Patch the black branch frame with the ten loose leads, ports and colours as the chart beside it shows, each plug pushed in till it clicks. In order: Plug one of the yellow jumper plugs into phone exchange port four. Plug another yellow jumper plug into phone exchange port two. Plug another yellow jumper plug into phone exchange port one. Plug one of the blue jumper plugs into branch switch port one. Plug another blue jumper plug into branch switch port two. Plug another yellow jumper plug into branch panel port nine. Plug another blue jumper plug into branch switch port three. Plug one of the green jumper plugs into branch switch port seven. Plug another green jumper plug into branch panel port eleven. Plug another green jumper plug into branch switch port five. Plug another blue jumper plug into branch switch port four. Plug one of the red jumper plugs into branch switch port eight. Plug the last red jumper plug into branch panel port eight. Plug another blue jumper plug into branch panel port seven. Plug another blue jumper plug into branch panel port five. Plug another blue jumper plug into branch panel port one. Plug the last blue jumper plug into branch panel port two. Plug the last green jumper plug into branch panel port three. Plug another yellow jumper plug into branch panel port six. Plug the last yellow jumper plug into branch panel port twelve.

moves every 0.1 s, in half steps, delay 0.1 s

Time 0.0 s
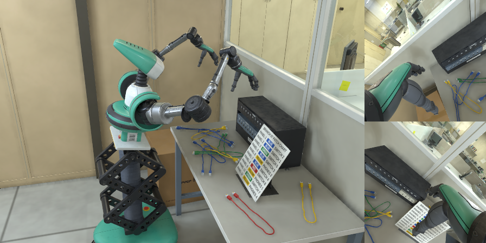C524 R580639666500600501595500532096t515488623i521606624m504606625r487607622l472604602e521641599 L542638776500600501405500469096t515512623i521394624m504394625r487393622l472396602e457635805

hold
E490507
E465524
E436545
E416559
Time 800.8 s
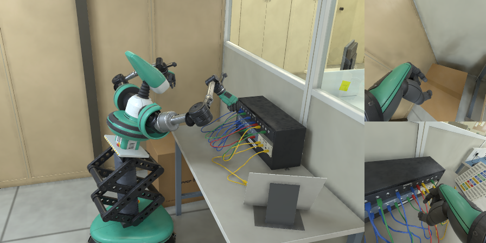C524 R576687710519593530582502442015t515526625i515568626m506544574r490540566l479539560e525663630 L484695841520598492466500406014t515473624i515432626m506457574r490460566l479461559e390686834

R474478429484452504500e468552443
R475480439486458504500e474546457
R481486457489470503500
R490492473492480502500
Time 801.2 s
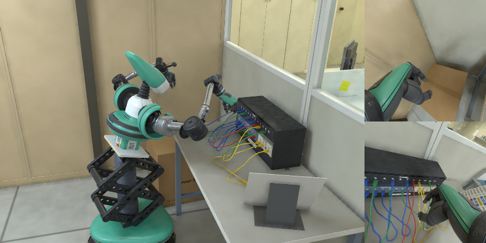C524 R570683695507597524596500473015t515526625i515568626m506544574r490540566l479539560e519675617 L484695841520598492466500406014t515473624i515432626m506457574r490460566l479461559e390687834

R495496488
hold
hold
hold
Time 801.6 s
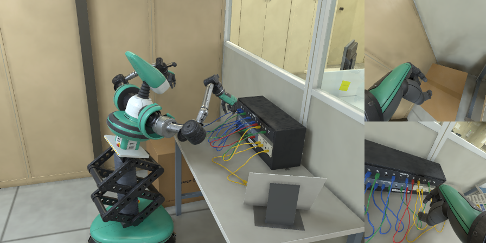C524 R569682691504598521598500482015t515526625i515568626m506544574r490540566l479539560e517678615 L484695841520598493466500406014t515473624i515432626m506457574r490460566l479461559e390687834

B500497496
B501487484
R502500497 B503474467
B504461451
B504452440
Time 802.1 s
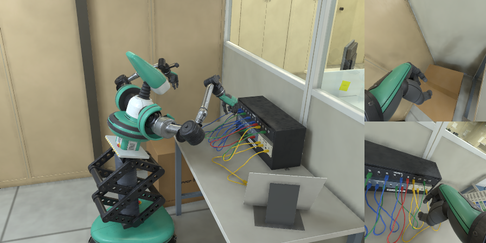C524 R570681682505598520597499477015t515526625i515568626m506544574r490540566l479539560e516678607 L492696835520598491461499408014t515473624i515432626m506457574r490460566l479461559e399687831

B503446433
R497498497500498500500 B503444430
B503447433
B504454441
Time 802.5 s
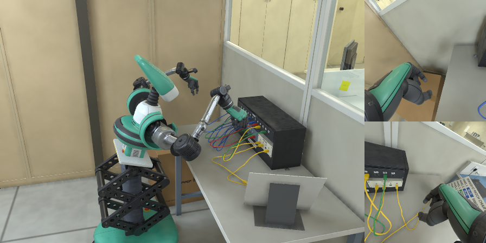C524 R575682635508598519592500460015t515526625i515568626m506544574r490540566l479539560e507678573 L527696800517598488445500417014t515473624i515432626m506457574r490460566l479461559e434687815

B503464454
B502477471
hold
hold
